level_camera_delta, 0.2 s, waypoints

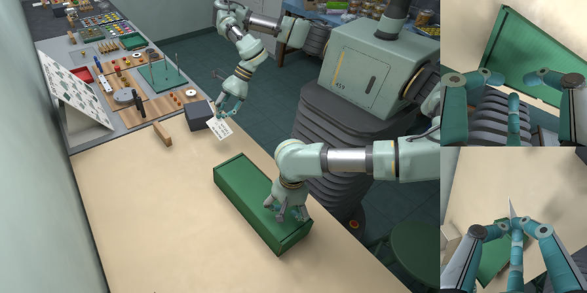R -8 604 742, -47 83 -32, 68 56 47, 0, tips 0 -8 145, 8 -2 145, 3 6 143. L 182 678 407, 11 99 8, -99 12 -8, 30, tips 0 24 133, 20 -11 132, -20 -11 133. Base. Camera 805, -1 72 70, 100 2 0

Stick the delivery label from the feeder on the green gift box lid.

R535502434498500502534t500524483i465488470m523479473 L500500500500500500501t500500500i500500501m500499500 B500500500
